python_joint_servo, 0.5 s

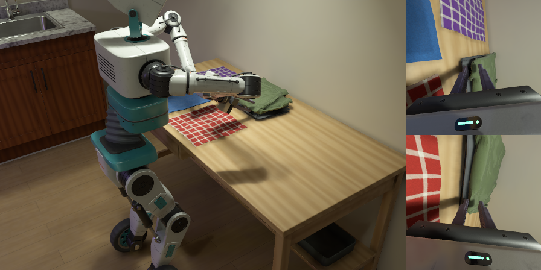R joints 83 28 -117 114 10 -77 22, 557 -89 864, 85 3 -53, 53 1 85, 31. L joints 98 9 -134 110 -149 84 42, 552 109 863, 83 19 -52, 53 1 85, 31. Torso joints 350. Base. Camera -517 -1447 1771, 44 73 -53, 85 -53 -2
right.servo_j([1.448, 0.481, -2.039, 1.992, 0.179, -1.350, 0.379])
right.gripper.move(0.031)
left.servo_j([1.718, 0.159, -2.346, 1.919, -2.609, 1.460, 0.728])
left.gripper.move(0.031)
torso.move(0.350)
base.move(0.000, 0.000, 0.000)

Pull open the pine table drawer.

right.servo_j([1.462, 0.498, -2.034, 2.113, 0.187, -1.451, 0.389])
left.servo_j([1.746, 0.164, -2.322, 2.036, -2.584, 1.552, 0.760])
